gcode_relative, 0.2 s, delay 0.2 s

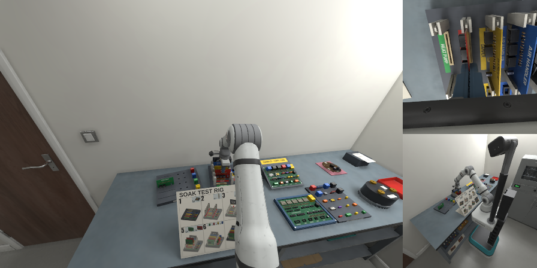R 661 -113 122, 1 0 -100, 100 -10 1, 0. Base. Camera 12 136 791, 86 -13 -49, -15 -99 0

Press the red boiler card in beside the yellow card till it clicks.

G91 G1 X-0.1 Y-0.1 Z-4.5
